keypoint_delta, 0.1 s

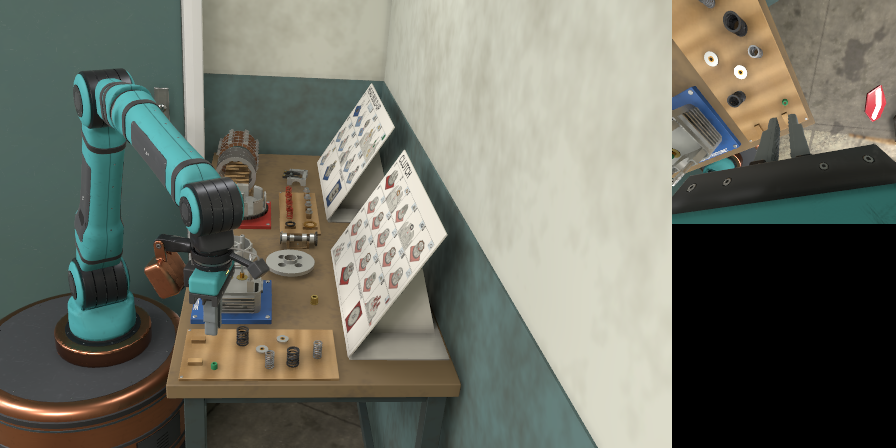R -166 684 991, 0 100 1, -12 1 -99, 14. Camera 776, 3 44 90, 100 -7 0

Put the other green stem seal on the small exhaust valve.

R500541499500499500500499500
